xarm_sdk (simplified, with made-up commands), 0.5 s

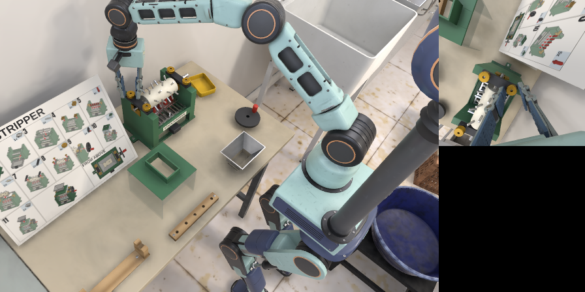R 634 198 944, 0 0 -100, 74 67 0, 33. Base. Camera -7 683 1749, 31 -52 -80, -75 -64 13
arm.set_servo_cartesian([634.3, 197.6, 944.1, -179.8, -0.2, 132.2])
arm.set_gripper_position(206)
base.move(0.0, 0.0, 0.0)

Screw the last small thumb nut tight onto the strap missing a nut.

arm.set_servo_cartesian([634.4, 196.6, 944.1, -180.1, -0.2, 171.1])
arm.set_gripper_position(89)
base.move(0.1, 0.0, 0.0)
